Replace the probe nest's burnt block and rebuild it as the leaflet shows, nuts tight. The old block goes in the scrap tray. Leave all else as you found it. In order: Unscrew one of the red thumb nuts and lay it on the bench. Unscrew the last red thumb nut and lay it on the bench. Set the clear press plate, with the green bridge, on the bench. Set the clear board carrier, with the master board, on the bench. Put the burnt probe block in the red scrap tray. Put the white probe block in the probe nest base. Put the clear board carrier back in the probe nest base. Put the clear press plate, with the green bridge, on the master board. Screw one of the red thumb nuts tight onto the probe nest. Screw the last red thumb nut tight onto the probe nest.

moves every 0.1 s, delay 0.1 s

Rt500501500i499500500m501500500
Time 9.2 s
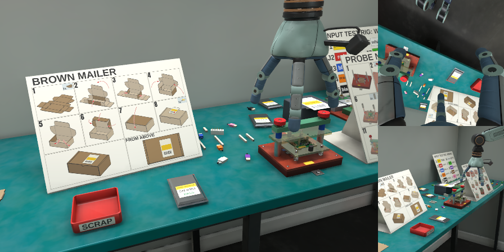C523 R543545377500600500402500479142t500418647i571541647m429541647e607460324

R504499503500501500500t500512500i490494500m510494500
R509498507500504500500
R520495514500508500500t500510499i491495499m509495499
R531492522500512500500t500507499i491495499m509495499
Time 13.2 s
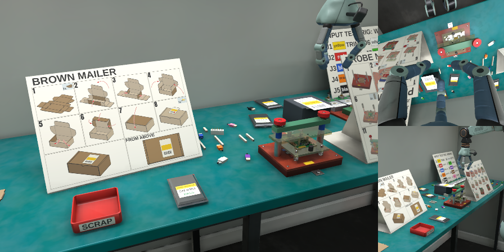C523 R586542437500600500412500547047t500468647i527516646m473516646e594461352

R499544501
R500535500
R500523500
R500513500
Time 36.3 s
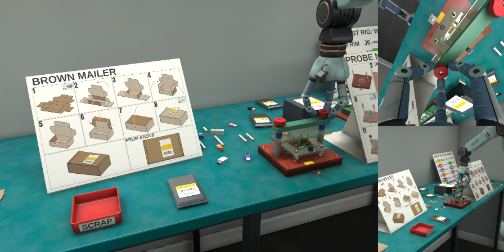C523 R586572437500600500471500596034t500475646i522513646m478513646e593464363

R500500500500557500500
R500500500500557500500
R500500500500556500500
R500500500500556500500
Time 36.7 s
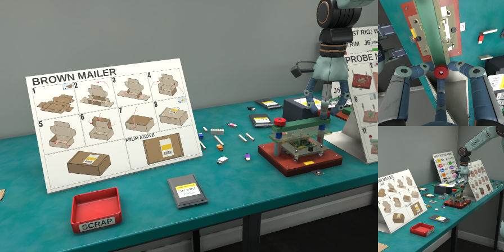C523 R586572437500600500553500585034t500475646i522513646m478513646e593464363

R500500500500556500500
R500500500500557500500
R500500500501557500500
R500500500501557500500
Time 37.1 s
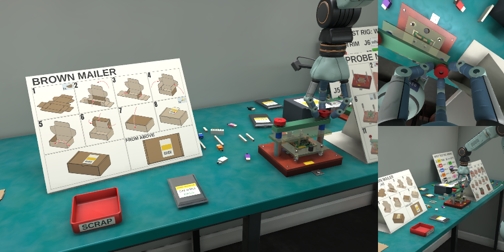C523 R586572437500600500599500516034t500475646i522513646m478513646e593464364

R500500500500556500500
R500500500500552500500
R500500500500533500500
R500500500500512500500
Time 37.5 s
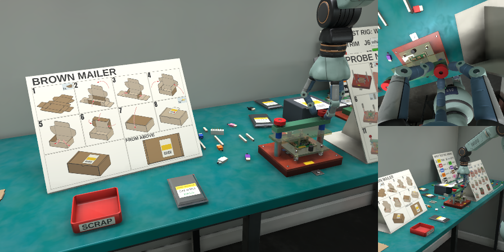C523 R586572437500600500578500438034t500475646i522513646m478513646e593464363

hold
hold
R499500500500498500500t500505500i496498500m504498500
R499500500500497500500
